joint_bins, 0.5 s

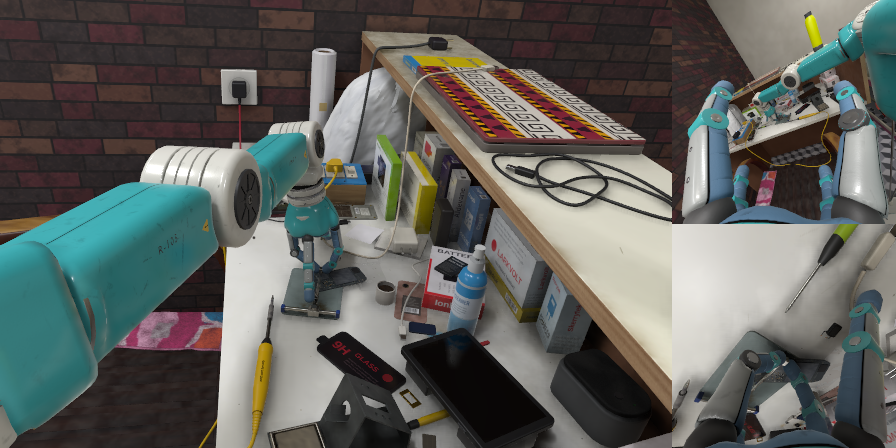R joints 71 35 17 9 -6 -84 85, 585 -554 17, -6 -21 -98, -28 -94 22, 1, tips 0 -7 122, 90 0 113, 0 8 122, -91 0 113. L joints 37 45 -15 137 -82 46 -86, 339 61 326, 8 -99 -7, -95 -10 31, 126, tips 0 73 123, 73 0 123, 0 -73 123, -73 0 123. Torso joints 363. Camera -131 -443 528, 85 -16 -51, -14 -99 7

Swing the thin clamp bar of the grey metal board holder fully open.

128 128 128 129 128 128 128 0 128 128 128 126 128 130 128 128 128 130 128 130 128 128 128 128 128 128 128 255 128 128 128 128 128 128 128 128 128 128 128 128 128
